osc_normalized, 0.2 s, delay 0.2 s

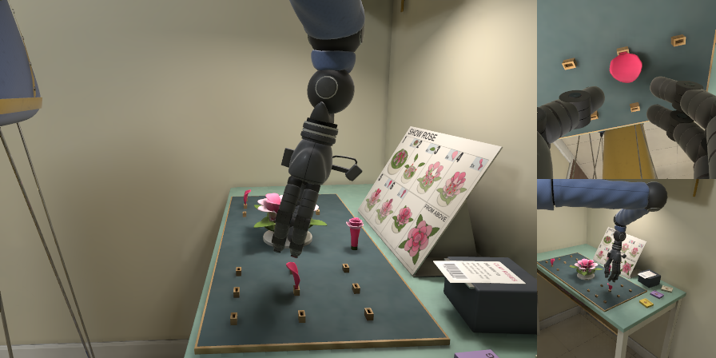R 651 -352 919, -25 3 -97, -49 -86 10, 43, tips 0 -33 177, 15 32 178, -15 32 178. Base. Camera 435 -926 1174, 28 93 -23, 96 -29 -2

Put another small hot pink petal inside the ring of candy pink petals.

[-0.003, -0.001, -0.005, 0.000, 0.000, 0.000, 0.44, 0.000, 0.000, 0.000, 0.000, 0.000, 0.000, 0.000, 0.000, 0.000, 0.000, 0.000, 0.000]
